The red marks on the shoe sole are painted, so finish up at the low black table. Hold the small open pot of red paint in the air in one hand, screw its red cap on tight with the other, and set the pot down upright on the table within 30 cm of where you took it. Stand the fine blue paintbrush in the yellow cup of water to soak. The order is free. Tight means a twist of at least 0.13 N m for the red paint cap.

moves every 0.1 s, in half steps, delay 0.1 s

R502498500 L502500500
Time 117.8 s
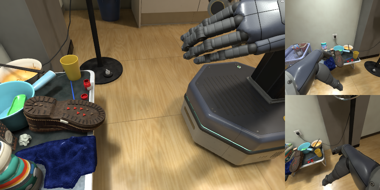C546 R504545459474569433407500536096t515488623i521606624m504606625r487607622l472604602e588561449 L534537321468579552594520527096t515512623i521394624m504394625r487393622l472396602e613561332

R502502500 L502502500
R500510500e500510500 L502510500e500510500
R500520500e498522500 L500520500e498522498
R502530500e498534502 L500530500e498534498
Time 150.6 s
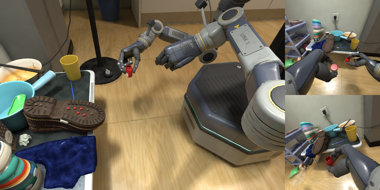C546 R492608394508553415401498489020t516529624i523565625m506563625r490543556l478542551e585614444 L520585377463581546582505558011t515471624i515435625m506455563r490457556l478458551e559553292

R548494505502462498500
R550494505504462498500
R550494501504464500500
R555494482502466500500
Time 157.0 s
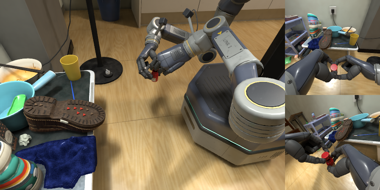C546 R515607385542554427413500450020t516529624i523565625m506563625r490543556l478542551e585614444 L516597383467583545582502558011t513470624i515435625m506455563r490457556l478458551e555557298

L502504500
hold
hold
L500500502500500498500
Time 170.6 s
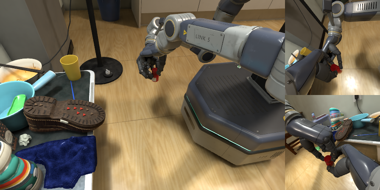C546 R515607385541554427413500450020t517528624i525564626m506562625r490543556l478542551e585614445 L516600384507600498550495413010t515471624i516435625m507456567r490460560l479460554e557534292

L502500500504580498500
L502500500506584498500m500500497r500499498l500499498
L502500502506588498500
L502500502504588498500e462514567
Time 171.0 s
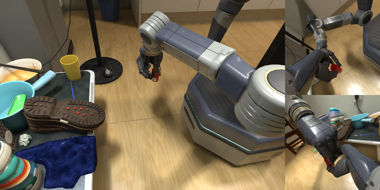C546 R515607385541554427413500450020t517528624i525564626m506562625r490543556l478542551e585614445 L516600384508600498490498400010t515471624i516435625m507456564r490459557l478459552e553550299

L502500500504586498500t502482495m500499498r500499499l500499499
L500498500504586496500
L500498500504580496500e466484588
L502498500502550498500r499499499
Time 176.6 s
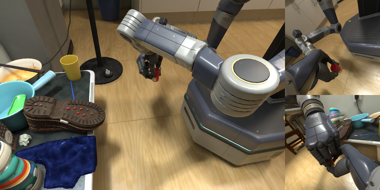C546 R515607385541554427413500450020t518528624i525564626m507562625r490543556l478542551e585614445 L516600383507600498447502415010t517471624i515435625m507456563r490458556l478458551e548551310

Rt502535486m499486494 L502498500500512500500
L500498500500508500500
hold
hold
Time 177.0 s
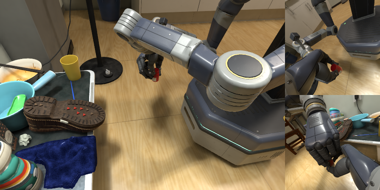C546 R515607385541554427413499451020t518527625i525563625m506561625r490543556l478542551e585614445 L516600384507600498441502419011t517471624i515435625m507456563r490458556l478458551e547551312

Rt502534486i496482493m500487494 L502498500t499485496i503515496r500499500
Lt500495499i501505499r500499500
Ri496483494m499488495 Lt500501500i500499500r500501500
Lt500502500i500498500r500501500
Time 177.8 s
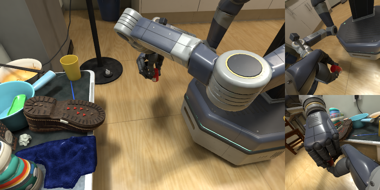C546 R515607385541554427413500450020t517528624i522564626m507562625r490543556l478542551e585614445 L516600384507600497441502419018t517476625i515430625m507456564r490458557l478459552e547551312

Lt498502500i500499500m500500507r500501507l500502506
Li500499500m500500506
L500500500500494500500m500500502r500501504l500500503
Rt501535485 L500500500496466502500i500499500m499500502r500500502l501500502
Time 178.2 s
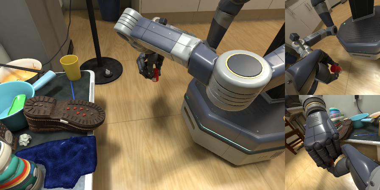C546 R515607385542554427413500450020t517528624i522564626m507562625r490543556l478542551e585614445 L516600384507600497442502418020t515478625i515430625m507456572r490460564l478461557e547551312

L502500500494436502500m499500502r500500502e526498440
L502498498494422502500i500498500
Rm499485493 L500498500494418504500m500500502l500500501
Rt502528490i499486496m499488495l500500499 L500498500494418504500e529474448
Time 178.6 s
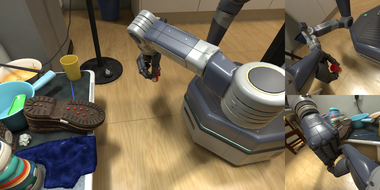C546 R515607385542554427413500450020t515529624i522564626m507563626r490543556l478542551e585614445 L516600383506600496492496400021t515478625i516429625m506456574r490460566l479461559e554550299

Rt501526491i499487496m499489495 L502498500496418502500i499500500
Ri499487496 L502498500496420502500e518448469
Rt501525491 L502498502496426502500
L502498502498450502500
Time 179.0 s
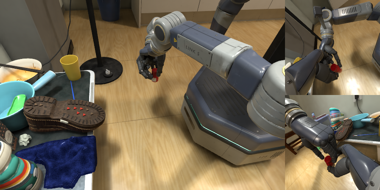C546 R515607385542554427413500450020t515529624i523564626m507563626r490543556l478542550e585614445 L516600383507600496549493413021t515478625i515428625m506456574r490460566l479461559e557539292

hold
L500500500500496500500
Rt503525491
Lt500497500i500502500
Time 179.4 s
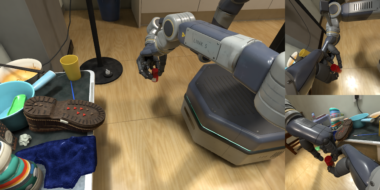C546 R515607385542554427413500450020t514529624i523564626m507564626r490543556l478542550e585614445 L516600384507600497557493418021t515478625i515428625m506456574r490460566l479461559e557538292

Lt500488500i501510500
Li501511500
Lt500498500i500502500
Lt501494497i501507497m500500499r500500499l500500499
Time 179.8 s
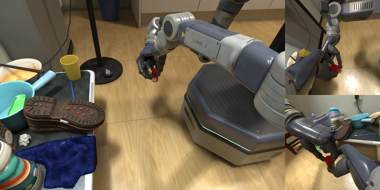C546 R515607385542554427413500450020t515529624i523564626m507563626r490543556l478542550e585614445 L516600384507600497556493418012t515472625i515433626m506456574r490460566l479461559e557538292

Lt501486495i502514495m500500497r500500497l500500497
Rt504525491m499488495 L500498500500502500500t502481493i503518494l501500497
L500498500500524498500m500500497r500500497
L500498500502554496500t501482494i502518494m500500497r500500497l501499498e495550508
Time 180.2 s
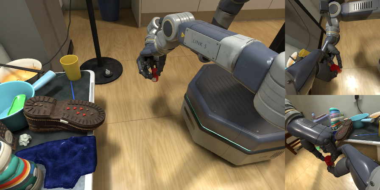C546 R515607385541554427413500450020t516528624i523564626m507563625r490543556l478542550e585614445 L516600383507600496550493414010t516470624i516434625m506456571r490460563l479461556e557539292

L500498502504570496500m500500497l501499498e491584521
L502498502504564496500m500500497r500500497l500500498e488578531
Rt500528489i499486495 L502498502504550496500m500500497l500500498
Rt500531488i499484494m498486494 L502500502502540498500m500500497r499500497l500500498
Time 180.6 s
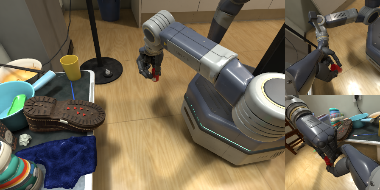C546 R515607385541554427413500451020t518528624i523564626m507562625r490543556l478542550e585614445 L516600384508600495508494400009t518470624i515435625m506456567r491460559l479460554e555553298

Rt500532487i498483494m498485493 L500498500500530498500
Rt501535485i497481493m499484492 L502498500500522498500t497483495m500500497r500499498l500499498
L502498500500516500500
L500500500500510500500
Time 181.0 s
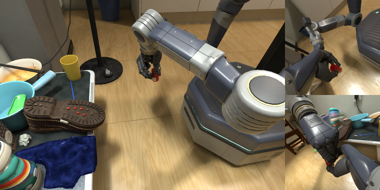C546 R515607385541554427413500451020t519528624i523564625m507561625r490543556l478542550e585614445 L516600384508599494490495401009t519469624i515435625m506456564r490459557l479459552e553554301

L500500500500506500500t495483494m500499499r499499499l500499499
hold
L502498500500502500500
Lt494483494i503518494r500498499
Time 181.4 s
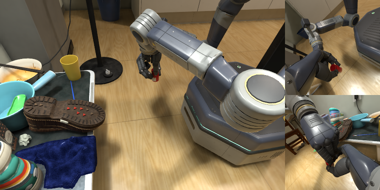C546 R515607385541554427413500451020t519528625i523564625m507561625r490543556l478542550e585614445 L516600383508599494487495401009t519469624i515435625m506455563r490458556l478458551e553554302

R502498500500498500500
hold
L500500500
hold
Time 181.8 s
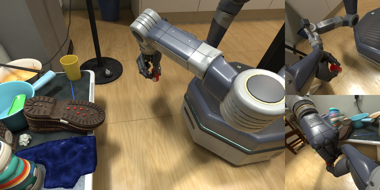C546 R515607385542554427413500450020t519528624i523564625m507561625r490543556l478542550e585614445 L516600384508599494487495401009t518469624i515435625m506455563r490457555l478458551e553554302

Lt493484495
hold
hold
hold
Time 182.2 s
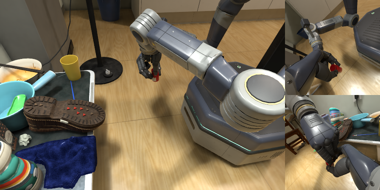C546 R515607385542554427413500450020t519528624i523564626m507561625r490543556l478542550e585614445 L516600384508599494487495401010t517469624i515435625m506455563r490457555l478458551e553554302

hold
hold
hold
hold
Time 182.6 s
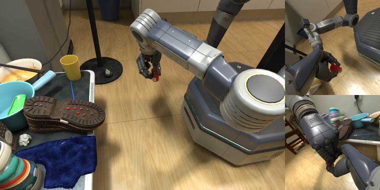C546 R515607385542554427413500450020t519528624i523564626m507561625r490543556l478542550e585614445 L516600384508599494487495401010t517469624i515435625m506455563r490457555l478458551e553554302

hold
Lt493483494i504519494
hold
hold
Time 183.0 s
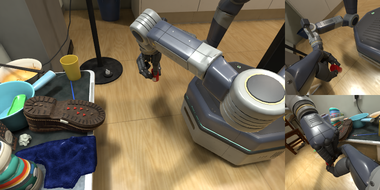C546 R515607385542554427413500450020t519528624i523564626m507561625r490543556l478542550e585614445 L516600384508599494487495401010t516469624i516435625m506455563r490457555l478458551e553554302

hold
hold
hold
hold
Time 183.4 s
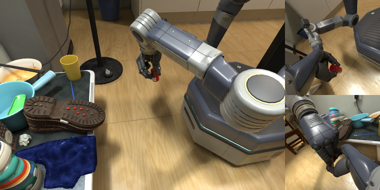C546 R515607385542554427413500451020t519529624i523565626m507562625r490543556l478542550e585614445 L516600384509599494487495401008t514469624i518436625m506455563r490457555l478458551e553554302

hold
Lt499484494i501516494
hold
hold
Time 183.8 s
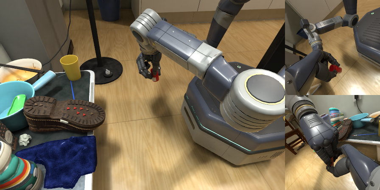C546 R515607385542554427413500450020t519529624i523565626m507562625r490543556l478542550e585614445 L516600384509599494487495401008t514468623i517436625m506455563r490457555l478458551e553554302

hold
hold
hold
Lt500484495
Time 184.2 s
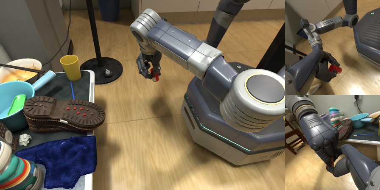C546 R515607385542554427413500450020t519529624i523565626m507562625r490543556l478542550e585614445 L516600384509599494487495401008t514468623i517437625m506455563r490457555l478458551e553554302

hold
hold
hold
hold
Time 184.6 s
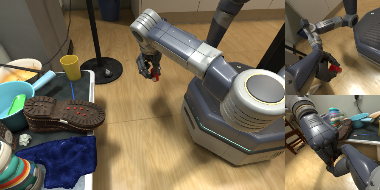C546 R515607385542554427413500450020t519529624i523565626m507562625r490543556l478542550e585614445 L516600384509599494487495401008t514469623i517437624m506455563r490457555l478458551e553554302

hold
hold
hold
hold
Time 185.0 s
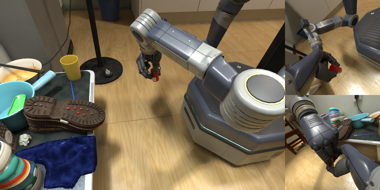C546 R515607385542554427413500450020t519529624i523565626m507562625r490543556l478542550e585614445 L516600384509599494487495401008t514469623i517437624m506455563r490457555l478458551e553554302

Lt500484495
hold
hold
hold
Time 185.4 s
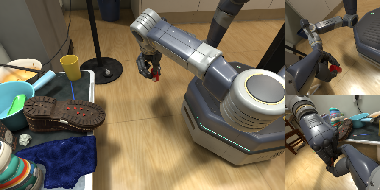C546 R515607385542554427413500450020t519529624i523565626m507562625r490543556l478542550e585614445 L516600384509599494487495401008t515469623i517437624m506455563r490457555l478458551e553554302

hold
Lt501484495
hold
hold
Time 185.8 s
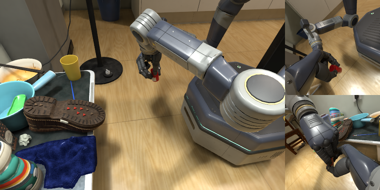C546 R515607385542554427413500450020t519529624i523565626m507562625r490543556l478542550e585614445 L516600384509599494487495401008t516469623i517437624m506455563r490457555l478458551e553554302

hold
hold
hold
hold
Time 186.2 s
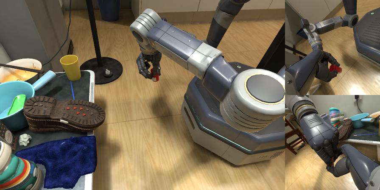C546 R515607385542554427413500450020t519529624i523565626m507562625r490543556l478542550e585614445 L516600384509599494487495401008t516469623i517437624m506455563r490457555l478458551e553554302

hold
hold
hold
hold
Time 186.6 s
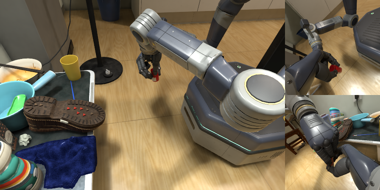C546 R515607385542554427413500450020t519529624i523565626m507562625r490543556l478542550e585614445 L516600384509599494487495401008t516469623i517437624m506455563r490457555l478458551e553554302

hold
hold
hold
hold
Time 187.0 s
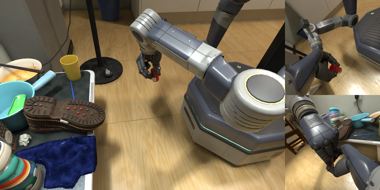C546 R515607385542554427413500450020t519529624i523565626m507562625r490543556l478542550e585614445 L516600384509599494487495401008t516469623i517437624m506455563r490457555l478458551e553554302

hold
hold
hold
Lt501484495i501515495
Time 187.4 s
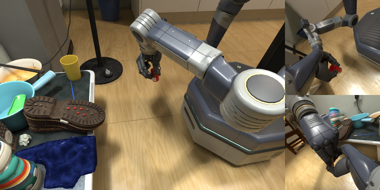C546 R515607385542554427413500450020t519529624i523565626m507562625r490543556l478542550e585614445 L516600384509599494487495401008t516469623i517437624m506455563r490457555l478458551e553554302

hold
hold
hold
hold
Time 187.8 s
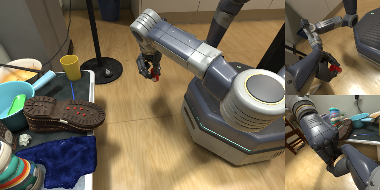C546 R515607385542554427413500450019t519529624i523565626m507562625r490543556l478542550e585614445 L516600384509599494487495401008t516469623i516437624m506455563r490457555l478458551e553554302

hold
hold
L500498500
hold
